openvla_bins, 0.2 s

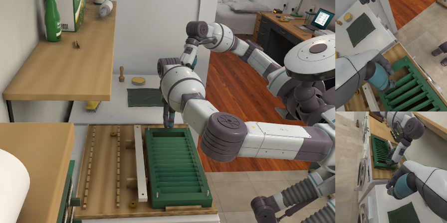R 91 -152 1615, -7 87 48, -47 40 -79, 0, tips 22 51 153, 33 64 154, 9 63 154. L 11 52 1423, -3 100 -2, 10 -2 -100, 16, tips 21 -39 153, 30 -76 154, 6 -76 154. Base. Camera 825, 7 -87 -48

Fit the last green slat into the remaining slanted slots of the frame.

128 128 128 128 128 128 0 128 128 128 128 128 128 128 128 128 123 132 102 137 110 125 35 128 128 128 128 128 128 128 128 128 128 128 128
